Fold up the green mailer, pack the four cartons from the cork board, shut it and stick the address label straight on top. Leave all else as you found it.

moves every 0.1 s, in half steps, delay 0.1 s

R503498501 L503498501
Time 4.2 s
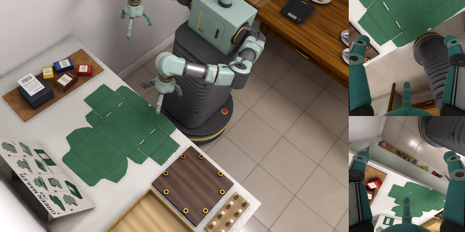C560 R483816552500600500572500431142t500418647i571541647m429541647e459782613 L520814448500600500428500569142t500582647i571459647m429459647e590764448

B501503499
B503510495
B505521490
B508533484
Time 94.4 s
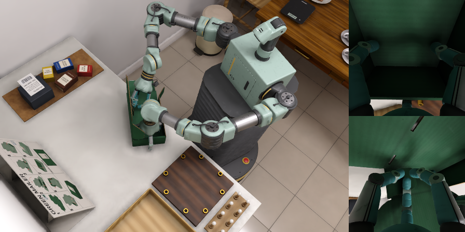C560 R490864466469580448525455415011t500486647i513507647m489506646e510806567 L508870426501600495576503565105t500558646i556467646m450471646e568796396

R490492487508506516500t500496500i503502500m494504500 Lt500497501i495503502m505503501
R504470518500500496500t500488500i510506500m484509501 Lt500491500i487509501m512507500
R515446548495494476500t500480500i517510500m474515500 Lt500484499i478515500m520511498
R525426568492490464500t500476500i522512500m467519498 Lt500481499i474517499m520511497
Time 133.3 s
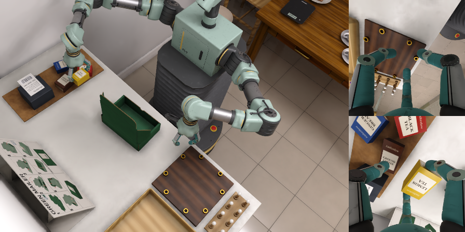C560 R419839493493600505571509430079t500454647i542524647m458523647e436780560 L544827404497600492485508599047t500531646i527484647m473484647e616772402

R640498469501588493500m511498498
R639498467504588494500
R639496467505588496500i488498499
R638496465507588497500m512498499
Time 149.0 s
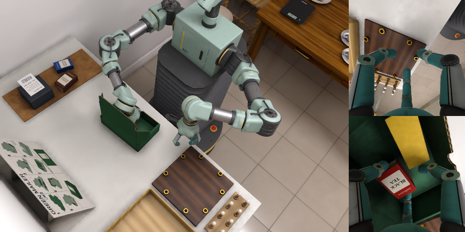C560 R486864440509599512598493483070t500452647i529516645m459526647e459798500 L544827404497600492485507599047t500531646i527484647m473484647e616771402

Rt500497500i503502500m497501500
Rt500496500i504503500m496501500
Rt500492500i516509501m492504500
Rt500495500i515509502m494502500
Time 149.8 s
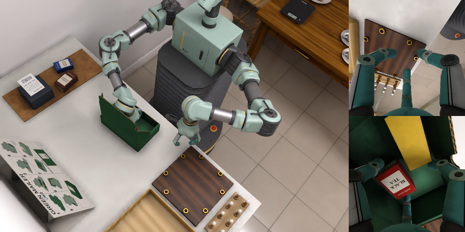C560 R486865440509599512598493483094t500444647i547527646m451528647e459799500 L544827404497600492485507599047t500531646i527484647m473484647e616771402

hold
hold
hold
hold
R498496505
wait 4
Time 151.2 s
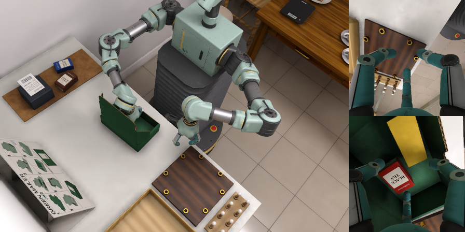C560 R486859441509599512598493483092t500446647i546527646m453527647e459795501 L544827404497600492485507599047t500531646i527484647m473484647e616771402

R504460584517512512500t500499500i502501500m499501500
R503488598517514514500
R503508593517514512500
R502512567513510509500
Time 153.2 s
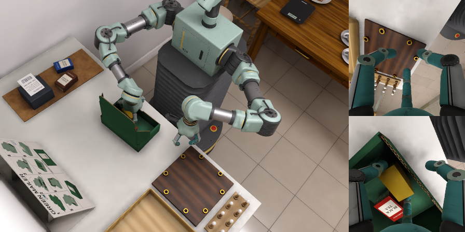C560 R487863459501597523596506473083t500450647i541523646m456526647e454791506 L544827404497600492485508599047t500531646i527484647m473484647e616771402

R499498503t500509499i493496499m510494499
Rt500512498i490495498m513492498
Rm512491498
Rt500511499i493496499m512488498
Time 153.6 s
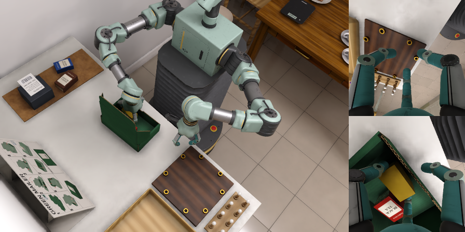C560 R487863459501597523596506474073t500453646i532519645m459527646e454791506 L544827404497600492485507599047t500531646i527484647m473484647e616771402

Rm511486498
hold
Rt500509499i501500501m509487499
Rt500508499i503502501m507488499
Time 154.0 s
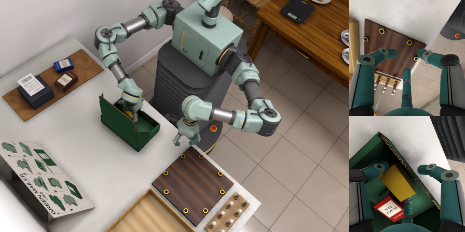C560 R487863459501597523596506474068t500454647i528516645m460527646e454791506 L544827404497600492485507599047t500531646i527484647m473484647e616771402

R501496502t500506499i505503501m505489499
R506492495500498500500m505490499
R514486487500496500500m506489499
R523486478500492500500t500510499i497498499m510487498
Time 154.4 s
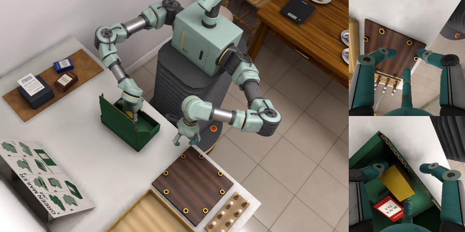C560 R487863459501597523596506474073t500453647i532518646m459527647e454791506 L544827404497600492485507599047t500531646i527484647m473484647e616771402

R530488471500488500500t500511499i495497499m512487498
R533494467500486500500
R535500466500486500500
R529506471i500501500m510487498
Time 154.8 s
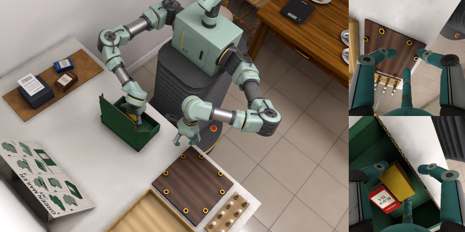C560 R491862454499597524598506480069t500453647i528516645m459527647e458790502 L545827404497600492485507599047t500531646i527484647m473484647e616771402

R521510479t500507499i501501500m508492499
R512506488t500502500i501500500m502497500
R506502495497498499500t500499500m499500500
Rt500498500i502501500m498500500
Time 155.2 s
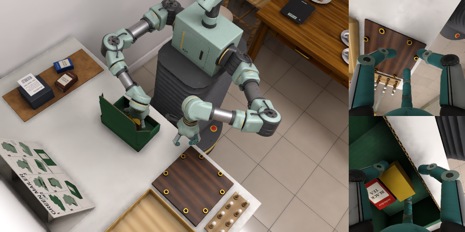C560 R495863450499597524598506483071t500453647i529516645m459528647e462792497 L544827404497600492485507599047t500531646i527484647m473484647e616771402

Rt500497500i503502500m497501500
R500498504500500500500t500496500i504502500m496501500
Rt500490500i517510501m491503500
Rt500494500m494501500
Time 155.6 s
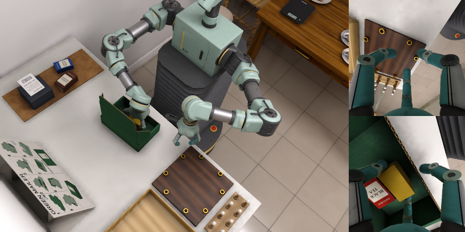C560 R495863450499597523598505483079t500448647i532518645m455529647e462792497 L544827404497600492485508599047t500531646i527484647m473484647e616771402

Ri513508501m498499500
Rt500501500
hold
R501498502
hold
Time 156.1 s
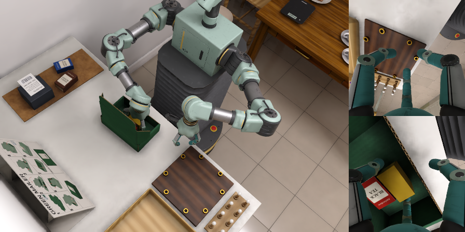C560 R495863450499597523598505483096t500444647i548528646m451529647e462792497 L544827404497600492485507599047t500531646i527484647m473484647e616771402

Ri501500500
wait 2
R499470503
R499442503
R500408504
R501390513498502501500t500495500i504503500m497502500
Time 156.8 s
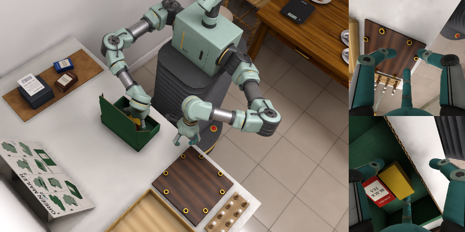C560 R495861450499597523598505483096t500444647i548528646m451529647e463790497 L544827404497600492485507599047t500531646i527484647m473484647e616771402

R506386537500510504500t500487500i512507500m489506500
R503394565499520507500t500485500i513508500m487507500
R492416592500530509500
R472438607499534512500
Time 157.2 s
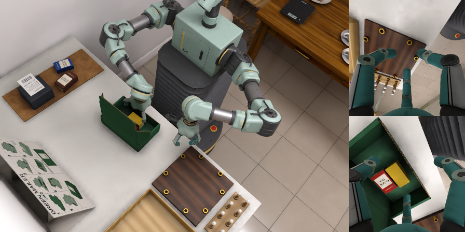C560 R495844454498597523598507479118t500433647i558534647m442534647e462776501 L545827404497600492485507599047t500531646i527484647m473484647e616771402

R447462615499538512500
R428478617500538513500
R413488613500542513500
R405492605499548516500e446484613
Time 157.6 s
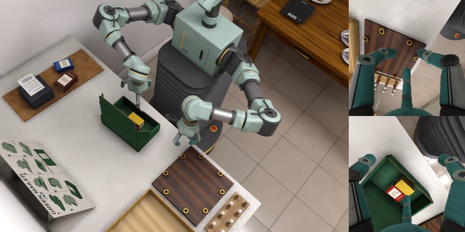C560 R489837470496597522591512461127t500428647i562536647m438536647e454765516 L544827404497600492485507599047t500531646i527484647m473484647e616771402

R393494589496560520500
R383494571492574526500
R372496552489588529500
R366496540488598532500
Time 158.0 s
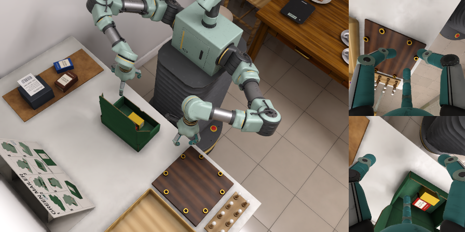C560 R473836485493597522574519436127t500428647i562536647m438536647e447762533 L544827404497600492485507599047t500531646i527484647m473484647e616771402

R360498531487606534500
R359498528485608535500
R358498526484610538500
R359498528482608537500e491506533
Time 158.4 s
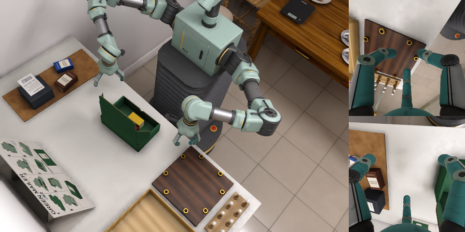C560 R452836490488597520526523406127t500428647i562536647m438536647e445759544 L544827404497600492485508599047t500531646i527484647m473484647e616771402

R358498530479608536500e485522534
R359500534476608535500e477540537
R358502537475608536500e476546535
R361504538475608536500e478548528
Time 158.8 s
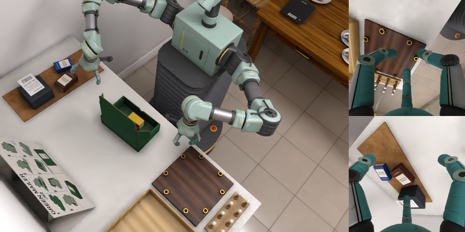C560 R429836494481596520466512407127t500428647i562536647m438536647e443761551 L544827404497600492485508599047t500531646i527484647m473484647e616771402

R365510536474602534500e482542517
R373520534477592531500e485540505
R388548529482568524500
R408570525490542516500
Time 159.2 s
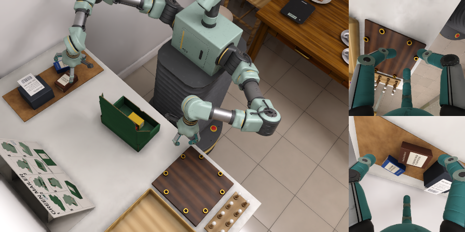C560 R408837499475595519421491439127t500428647i562536647m438536647e440768555 L544827404497600492485508599047t500531646i527484647m473484647e616771402

R440564519
R467540511
hold
hold
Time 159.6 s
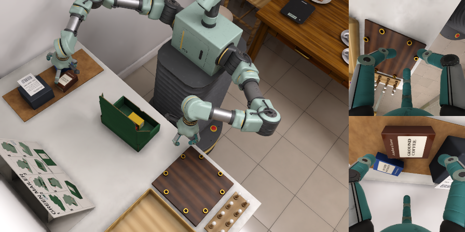C560 R395847502473594520412484456127t500428647i562536647m438536647e438775554 L544827404497600492485508599047t500531646i527484647m473484647e616771402

hold
hold
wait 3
R504498500
hold
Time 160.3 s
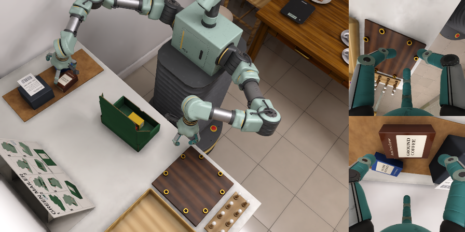C560 R395848502472594520412483455127t500428647i562536647m438536647e437775554 L544827404497600492485508599047t500531646i527484647m473484647e616771402

hold
hold
hold
R501530502
R501562502
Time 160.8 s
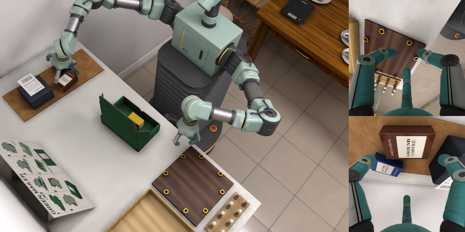C560 R395848502472594520412483455127t500428647i562536647m438536647e437775554 L544827404497600492485508599047t500531646i527484647m473484647e616771402

R501578502
R501570502t500505500i496498500m503499500
R501544502t500506500i496497500m509495500
R503522501i496497500
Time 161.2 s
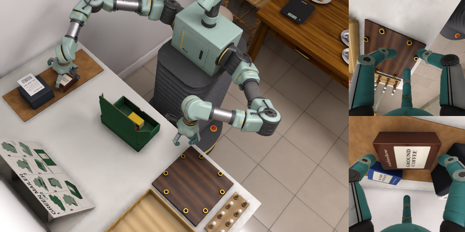C560 R395858502472594520412484455126t500429647i561536647m438536647e436781553 L544827404497600492485508599047t500531646i527484647m473484647e616771402

Ri496497500m503498500
Rt500498500i498499500
Rt500502500i494496501m504498500
Rt500507501i490494501m509495500
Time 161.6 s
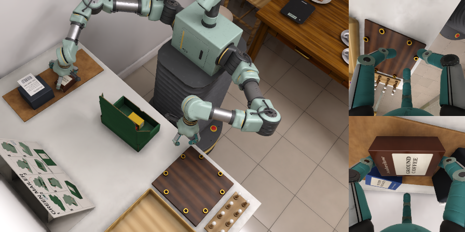C560 R395861502472594520412483455116t500432647i557534646m445532647e436782553 L544827404497600492485508599047t500531646i527484647m473484647e616771402

Rt500509501i489492501m511493500
Ri491492501
Rt500514500i488488500m509495499
Rt500512500i489488500m505497499
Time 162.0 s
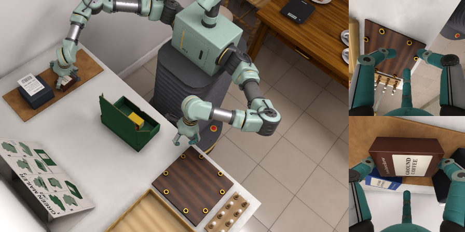C560 R395861502472594520412483455105t500434647i554534647m455526647e436783553 L544827404497600492485508599047t500531646i527484647m473484647e616771402

Rt500509500i492489500m501500500
Rt500506501i495489501m495503501
Rt500505501i496491501m494504501
R501492502t500504500i497492500m494503500
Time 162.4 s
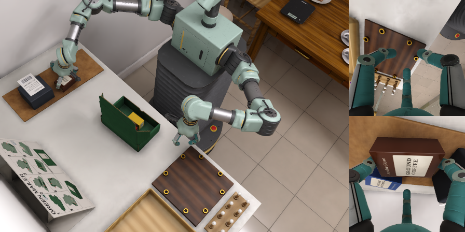C560 R395861502472594520412483455104t500434646i554534646m457525647e436783553 L544827404497600492485508599047t500531646i527484647m473484647e616771402

R501472502i496494500
R503448501t500504500i496494500m497502499
R504424500i496495501m497502500
R511408499t500503501
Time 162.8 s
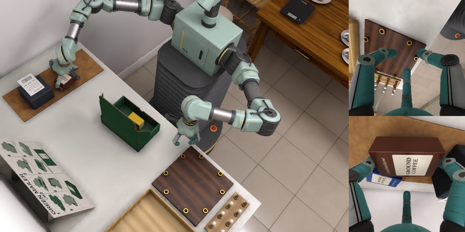C560 R395857502472594520412483455108t500434646i556534646m452528647e436781553 L544827404497600492485508599047t500531646i527484647m473484647e616771402

R522398496
R541394492500502500500i496496501
R567412487t500505501i495494501m501499500e513454500
R592436480t500509501i492492501m505497500
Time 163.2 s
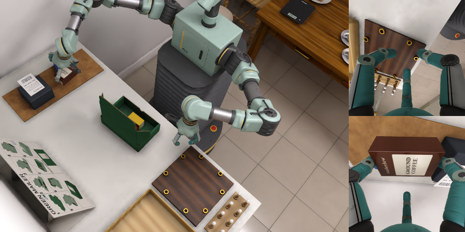C560 R398842501472594520412483456110t500433646i556533646m450529647e438773555 L544827404497600492485508599047t500531646i527484647m473484647e616771402

R614464474500504500500t500511501i489490501m508495500
R625480471t500511501i488489501m508496500
R633492469t500508500i491490500m502499500
R636496470502504499500t500506500i494490500m498501500
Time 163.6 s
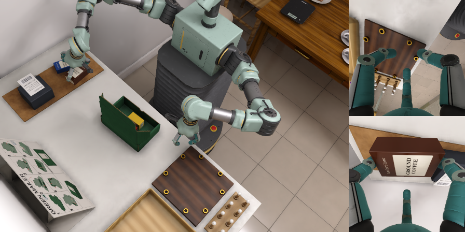C560 R415836497472594520411483457103t500435647i554534647m458525647e440766554 L544827404497600492485508599047t500531646i527484647m473484647e616771402

R637496468t500505500i496492500m495503500
R638498470499504498500t500504501i496493501m495503500
R637496468499504498500i496494501m496502500
R638498470499504498500t500504501i496495501m497502500
